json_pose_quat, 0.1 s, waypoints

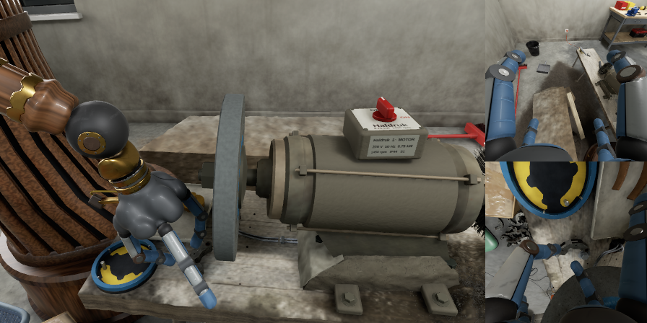R 255 -500 65, 26 0 -96, 94 22 26, 34, tips 0 -27 179, 144 0 159, 0 27 178, -146 0 157. L 641 195 725, 66 -56 -50, -13 -74 66, 195, tips 0 110 179, 110 0 179, 0 -110 179, -110 0 179. Base. Camera 268 -933 511, 23 82 -52, 95 -30 -5
{"right": {"position": [0.255, -0.500, 0.065], "rotation": [0.103, 0.618, 0.775, 0.084], "gripper": 0.034, "thumb": [0.000, -0.027, 0.179], "index": [0.144, 0.000, 0.159], "middle": [0.000, 0.027, 0.178], "ring": [-0.146, 0.000, 0.157]}, "left": {"position": [0.641, 0.195, 0.725], "rotation": [0.354, 0.862, 0.070, 0.356], "gripper": 0.195, "thumb": [0.000, 0.110, 0.179], "index": [0.110, 0.000, 0.179], "middle": [0.000, -0.110, 0.179], "ring": [-0.110, 0.000, 0.179]}, "base": [0.000, 0.000, 0.000]}

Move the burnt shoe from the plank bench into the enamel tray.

{"right": {"position": [0.269, -0.508, 0.045], "rotation": [0.102, 0.617, 0.776, 0.081], "gripper": 0.033, "thumb": [0.000, -0.026, 0.178], "index": [0.146, 0.000, 0.158], "middle": [0.000, 0.027, 0.179], "ring": [-0.145, 0.000, 0.158]}, "left": {"position": [0.642, 0.195, 0.725]}, "base": [0.000, 0.000, 0.001]}
